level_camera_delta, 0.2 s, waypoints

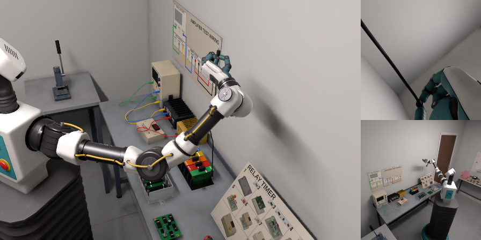R 143 496 1089, 25 -44 86, -96 1 28, 2, tips 17 35 106, 19 58 108, 6 45 63, -10 43 56, -22 42 51. Base. Camera 1207, 2 58 81, 100 -3 0

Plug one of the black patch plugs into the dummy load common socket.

R484500529498498499498t500502499i501496497m500499502r500499501l501500500 B500500500
